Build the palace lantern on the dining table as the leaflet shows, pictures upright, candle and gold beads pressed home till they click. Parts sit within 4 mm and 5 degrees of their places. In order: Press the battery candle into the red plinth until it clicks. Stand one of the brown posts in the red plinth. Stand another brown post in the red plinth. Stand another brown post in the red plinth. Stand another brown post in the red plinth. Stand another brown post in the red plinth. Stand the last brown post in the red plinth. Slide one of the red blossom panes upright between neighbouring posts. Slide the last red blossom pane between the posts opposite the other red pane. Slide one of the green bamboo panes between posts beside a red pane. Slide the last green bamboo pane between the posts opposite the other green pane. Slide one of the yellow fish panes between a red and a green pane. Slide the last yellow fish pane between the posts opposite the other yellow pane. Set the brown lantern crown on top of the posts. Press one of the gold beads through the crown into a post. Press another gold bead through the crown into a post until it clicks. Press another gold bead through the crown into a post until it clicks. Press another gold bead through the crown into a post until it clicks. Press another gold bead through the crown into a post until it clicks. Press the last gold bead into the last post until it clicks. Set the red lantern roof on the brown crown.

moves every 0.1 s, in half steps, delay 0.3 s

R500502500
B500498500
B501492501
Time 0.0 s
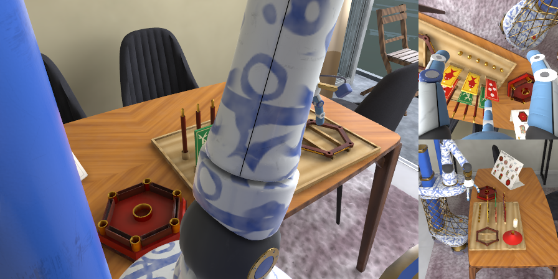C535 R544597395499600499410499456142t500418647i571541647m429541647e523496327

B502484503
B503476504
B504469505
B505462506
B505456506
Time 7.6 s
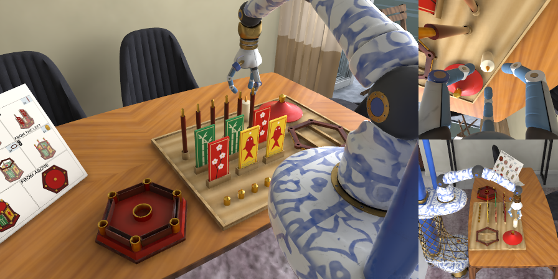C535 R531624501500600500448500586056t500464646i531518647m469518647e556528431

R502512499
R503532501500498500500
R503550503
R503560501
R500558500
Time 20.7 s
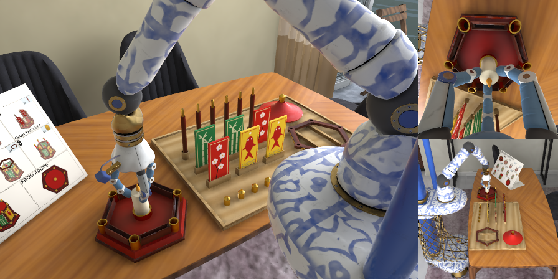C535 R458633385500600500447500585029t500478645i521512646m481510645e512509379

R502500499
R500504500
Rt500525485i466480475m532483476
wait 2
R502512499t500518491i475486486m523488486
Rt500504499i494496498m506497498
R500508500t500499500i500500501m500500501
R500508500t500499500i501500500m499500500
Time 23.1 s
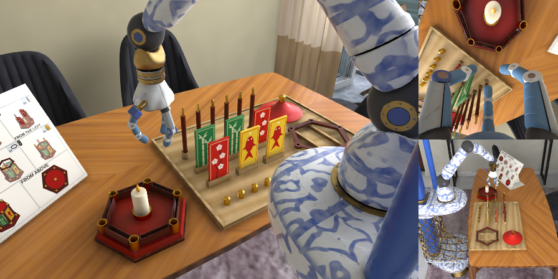C535 R470609415500600500427500568047t500469646i527516646m473516646e531498392

R533486590502478499500
R529498579499482498500
R525508565500486500500
R515518543502492499500
R508522523502496499500
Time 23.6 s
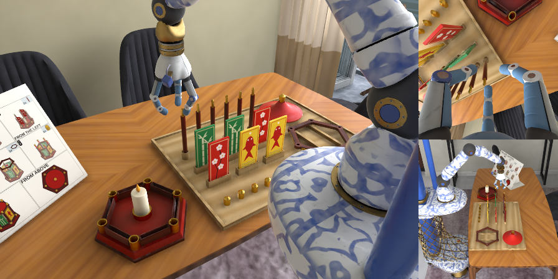C535 R478604438500600500415500553047t500469646i527516646m473516646e537500400

R503518508
hold
hold
hold
hold
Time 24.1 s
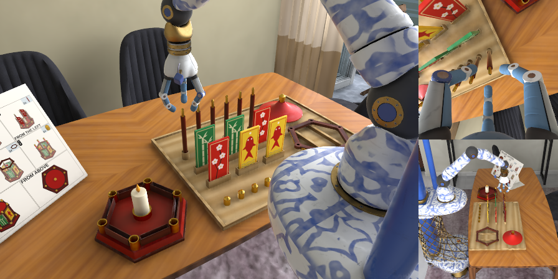C535 R481608446501600500412501548047t500469646i527516646m473516646e538504406

R498518501t500504500i496498500m504498500
R494536502e496514514
R494548502t500504500i496498500m504498500
R498548501501500502500t500504500i496498500m504498500
R499542498t500503499i496497499m504498499
R500532500t500512495i485491493m515491493
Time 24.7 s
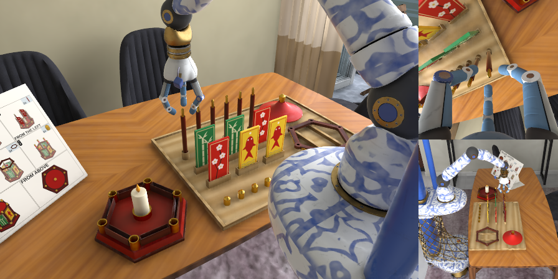C535 R481613446501600500412501548040t500472646i524514646m476514646e537507408

R500518500t500502500i498498499m503498499
Rt500507498i491494496m510494496
Rt500495503i507504504m493504504
hold
hold
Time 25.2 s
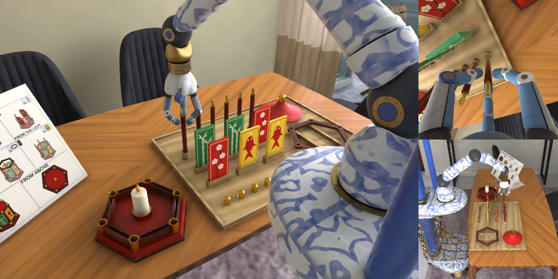C535 R480621446500600500412500548020t500480644i515509643m485508643e535510410

hold
hold
hold
Rt500505500i495498500m505497500
R502504499t500511500i491495500m509495500
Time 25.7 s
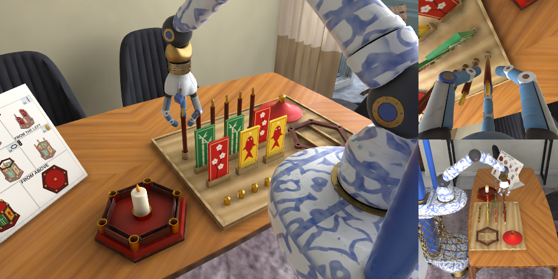C535 R480621446500600500412500548031t500476647i521512647m480512647e535510410

Rt500505500i496498500m504498500
R501504502t500509496i488493494m512493494
Rt500502500i498498500m502499500
R500502500t500503501i498498501m502499501
R499500498t500508496i490494494m510494494
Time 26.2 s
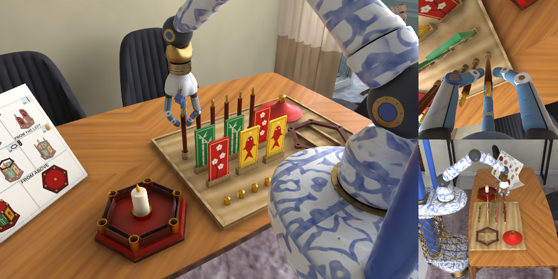C535 R480621446500600500412500548018t500484647i515509647m485509647e535510410

R500500500t500519488i475486481m525486481
R500500500t500522484i471484475m529483475
R500496500t500520487i474486479m526485479
R500488500t500521486i473485477m528484477
R500478500t500523485i471483475m530483474
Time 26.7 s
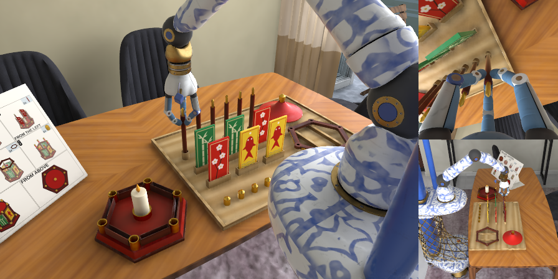C535 R480621446500600500412500548008t500488645i511506645m490506645e535510410

R502466499t500524484i470483474m531482473
R499460496
R493460486
R483466470
R470472449
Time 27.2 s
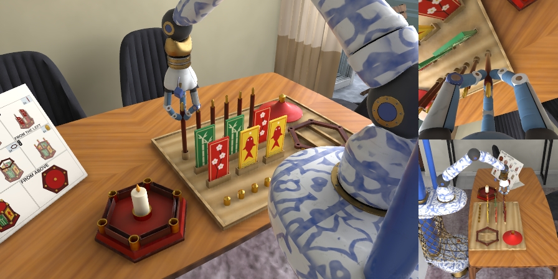C535 R481614446500600500412500548007t500489644i510506644m490506645e537506408

R459478432
R455484418
R453490413
R451492413
R451496413
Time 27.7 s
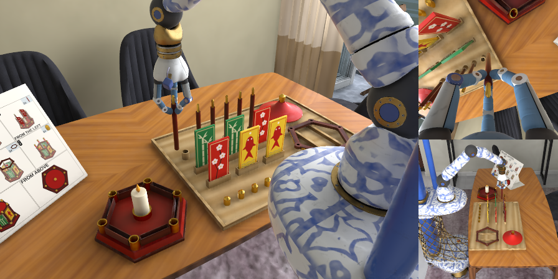C535 R473606433500600500412500548007t500489644i510506644m490506645e534501400

R451498413
R451498413
R451498413498500501500
R451498413
R451500413
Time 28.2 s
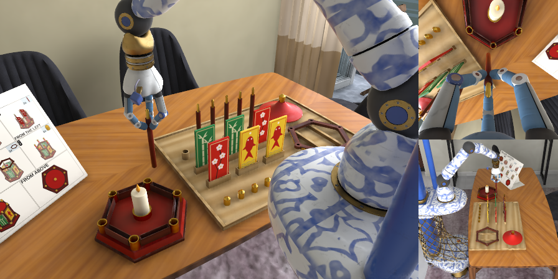C535 R461604412500600501412500548007t500489644i510506644m490506645e528500392

R451502413
R453508415t500523484i470484474m530482473
R455510420
R461516431
R470522445i469484473m531482472
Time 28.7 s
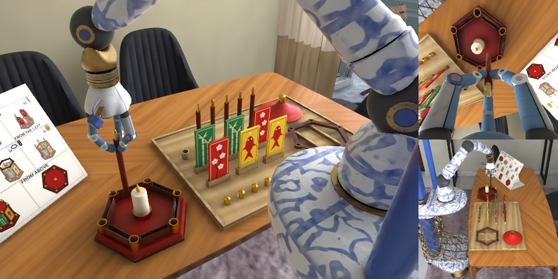C535 R447603389501600500412500548007t500489644i510506644m490506645e519503382

R483526468
R493526486
R499516496
hold
R500502500
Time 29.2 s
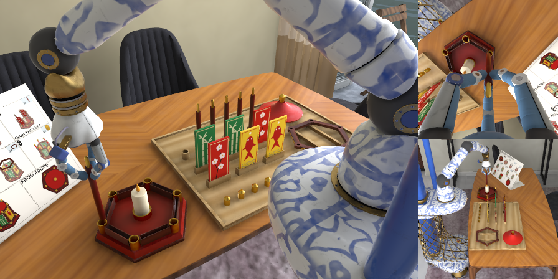C535 R438609372501600500412500548007t500489644i510506644m490506645e510510375

hold
hold
R501504502501500502500
R498506505503500501500
R498508505504500501500
R499510503
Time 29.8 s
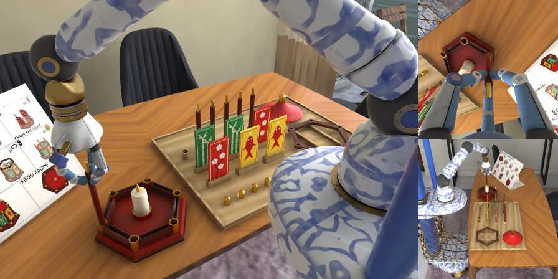C535 R438610372500600500412500548007t500489644i510506644m490506645e510510375

R501512502
R501514502
R500514500
R500514500
R500514500
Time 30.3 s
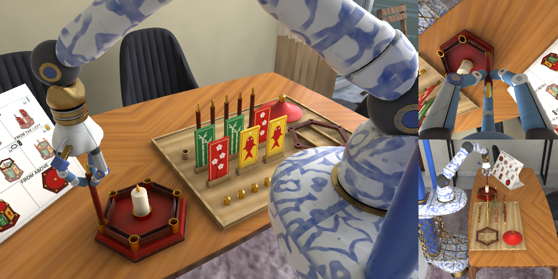C535 R437612373500600502412499548007t500489644i510506644m490506645e509511374

R500512500
R500512500
R500514500m532482471
R500514500
R500514500
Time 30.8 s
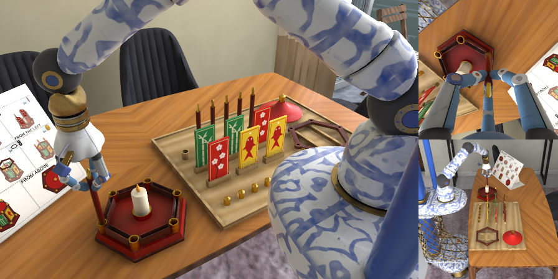C535 R437615373500600502412499548007t500489644i510506644m490506645e508512374

R500512500
hold
R500502500
hold
hold
R502502499
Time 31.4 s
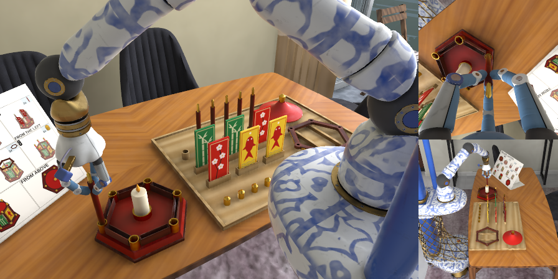C535 R437618373499600502412499548007t500489644i510506644m490506644e507513374

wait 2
Rt500515492i480489486m521488485
R500500500t500503499i496498498m504498498
Rt500499500i501500500m499500500
R500500500t500499500i501501500m499500500
R500498500t500499499m499501499
R500494500t500498499i501501499m499501499
R500488500t500492500i506504500m494504500
R500480500t500491501i508504501m493504501
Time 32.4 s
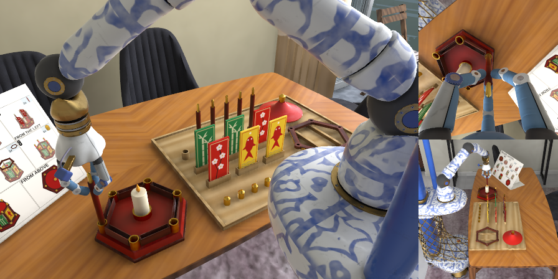C535 R437617373500600502412499548012t500486645i512508645m488507645e507513374

R502470499t500494502i507503502m494503502
R503460501t500497501
R504448505t500499501m498501501
R508440510
R521448529
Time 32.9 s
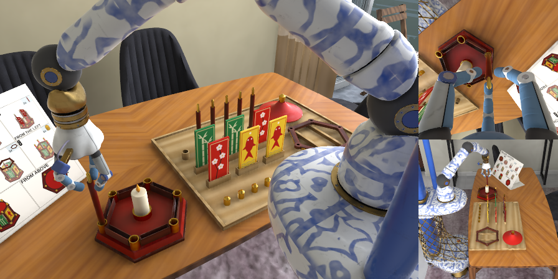C535 R437611373499600502412498548029t500477646i519511646m481511646e510510374

R534464550t500499500
R545482569
R553494581
R557502586
R558504588499500498500
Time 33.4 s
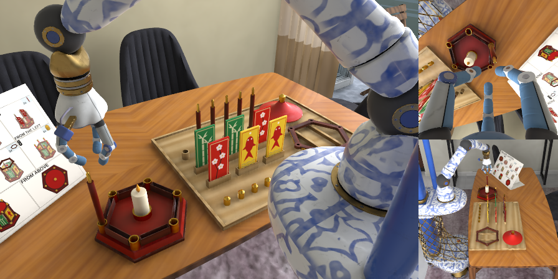C535 R441599379499600502412498548031t500476646i520512646m480512647e516503376

R558506588
R558506588
R558504588
R557506586499500498500
R557506586
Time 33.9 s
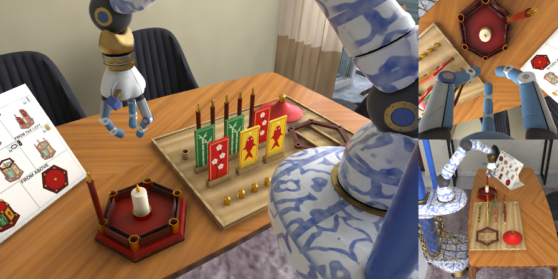C535 R457598402499600501412499548032t500476646i520512646m480512647e527497385

R558506588
R558508588
R558510588
R555512587
R553516581500500500500
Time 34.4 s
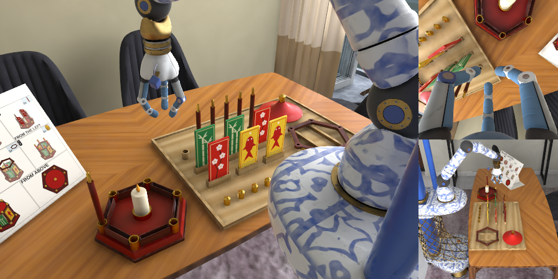C535 R473599425500600501412499548032t500476646i520512646m480512647e536496393

R548520570
R539520558
R526524538499500498500
R514524521
R505516509
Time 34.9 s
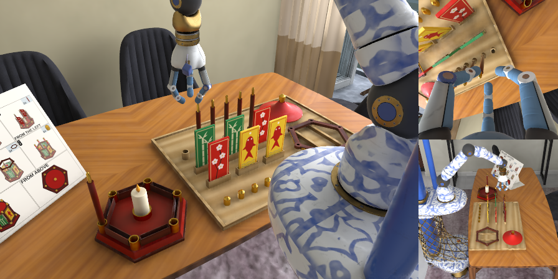C535 R488603448499600500412499548032t500476646i520512646m480512647e543499404

hold
hold
hold
hold
hold
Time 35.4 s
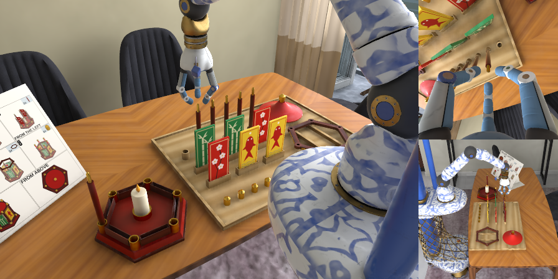C535 R491606452500600500412500548032t500476646i520512646m480512647e543501407

R499520498e505504507
R499540498
R500554500
R500556500
R500548500
R499536503
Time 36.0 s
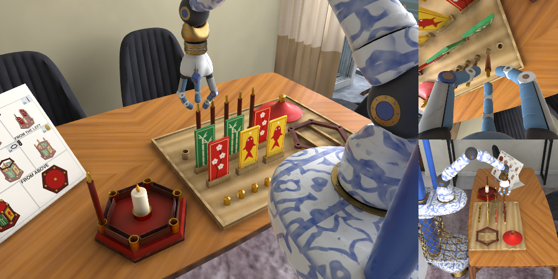C535 R491612452500600500412500548032t500476646i520512646m480512647e543503408

R500520500
hold
hold
hold
R500504500t500502500i498499500m502499500
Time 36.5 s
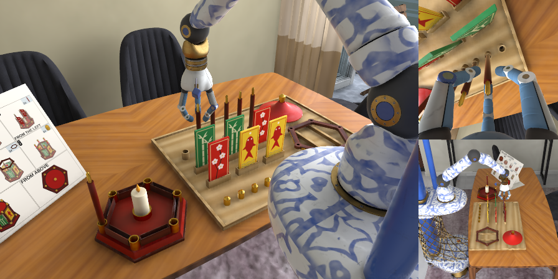C535 R491621452500600500412500548032t500476646i520512646m480512647e540508412

Rt500508500i493496500m507496500
R500504500t500511500i490494500m510494500
R500504500t500504499i497498498m504498498
Rt500512494i484491491m516491491
R500500500t500504500i497499500m503498500
Rt500508497i490494495m510494495
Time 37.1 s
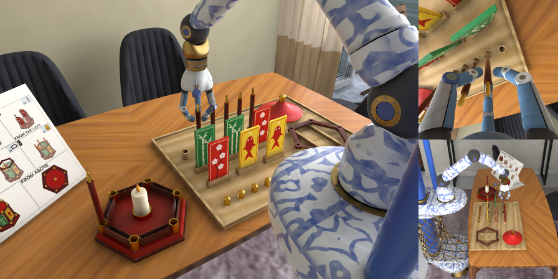C535 R491621452500600500412500548015t500484646i513508647m486508647e540508412

R500500500t500519489i477487483m523486483
R500500500t500526482i469482472m531482472
R500496500t500524484i472483476m529483475
R500488500t500523485m528483476
R500478500t500523484i471483475m529482475
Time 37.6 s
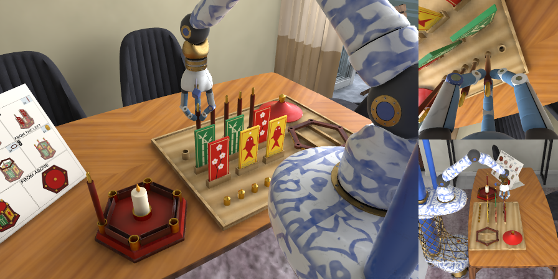C535 R491621452500600500412500548008t500487645i510506645m490506645e540508412

R500466500i471482475m529482474
R501458496t500524484
R494454483
R488452466t500524483i470482473m530481473
R477456440
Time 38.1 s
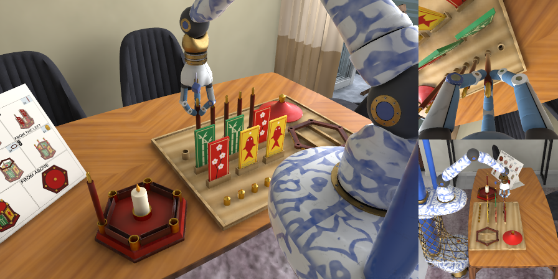C535 R491616452500600500412500548007t500488645i510506644m491506644e541506410

R469462417
R465470404t500525483m531481472
R464476402
R463480400
R463484399
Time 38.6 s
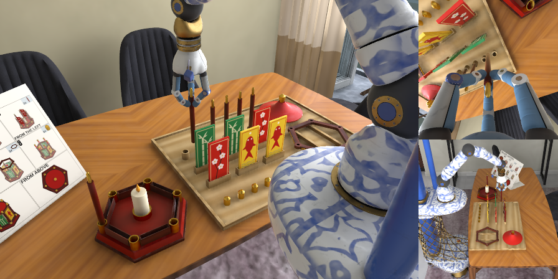C535 R485603437500600500412500548007t500488644i509506644m491506644e542495398

R462486397
R463486399
R465486398
R465488398
R465490398
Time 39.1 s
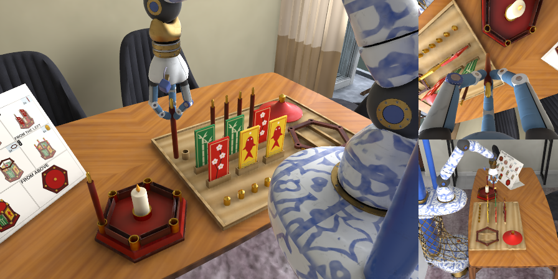C535 R475597410500600500412500548007t500488644i510506644m491506644e539490385

R465492398
R467498399
R469508403i470481472
R469524411499500503500
R473538423
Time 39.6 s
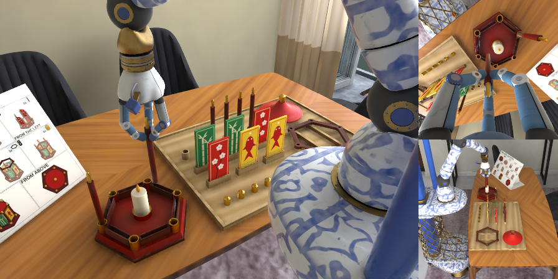C535 R465594383501600501412500548007t500488644i510506644m491506644e533490375

R480552443
R488560464
R494552483
R498538494
R501520497
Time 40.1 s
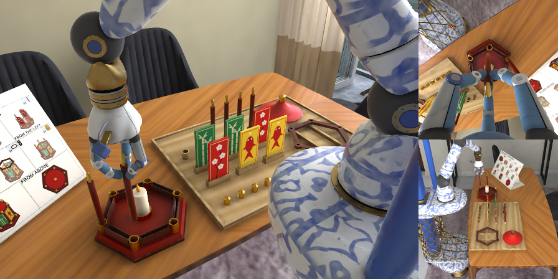C535 R458603363500600501412500548007t500488644i510506644m491506644e524495370

hold
R501502502
hold
hold
hold
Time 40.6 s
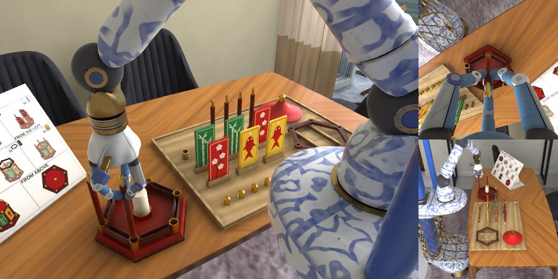C535 R458609361500600500412500548007t500488644i510506644m491506644e521497370

hold
R500506500
R500512500
R501514502
R501514502
R500512500
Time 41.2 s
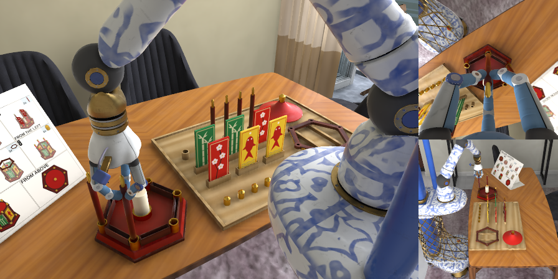C535 R457610361500600500412499548007t500488644i510506644m491506644e521497370

R500512500
R500514500
R500514500
R500514500
R500514500
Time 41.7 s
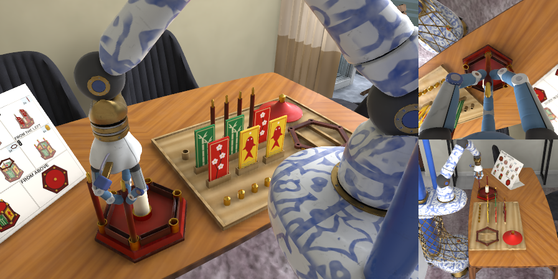C535 R457613361500600500412499548007t500488644i510506644m491506644e520498370

R500512500
R500512500m530480471
R502514499
R502514499
R500510500
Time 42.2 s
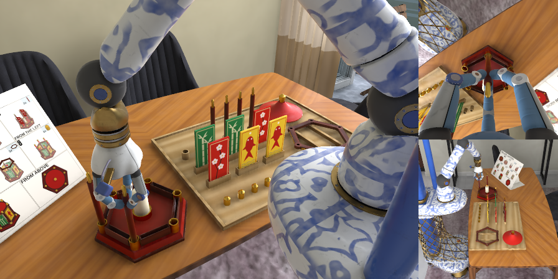C535 R457617361500600500412500548007t500488644i510506644m491506644e518500370

R500502500
hold
hold
hold
hold
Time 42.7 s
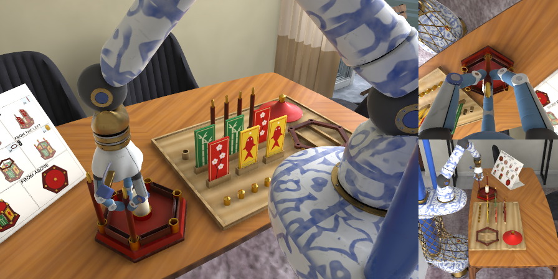C535 R458618361500600500412499548007t500488645i510505644m491506644e517501370

hold
Rt500517490i478487484m521486484
R500500500t500504498i494497497m506496497
Rt500499500i501500500m500501500
R500500500t500499500i501501500m499501500
R500498500t500499499i501501499m499501499
R500494500t500499499i501501499m499501499
R500488500t500494500i506504500m493503500
R500480500t500492501i507504501m492504501
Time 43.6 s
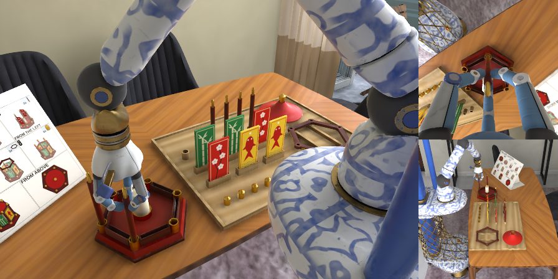C535 R457617361500600500412499548012t500485645i512507645m489507645e518500370

R500468500t500494502i507504502m493503502
R503460501t500497501i504502502
R504450505m498501501
R506444513
R514452533
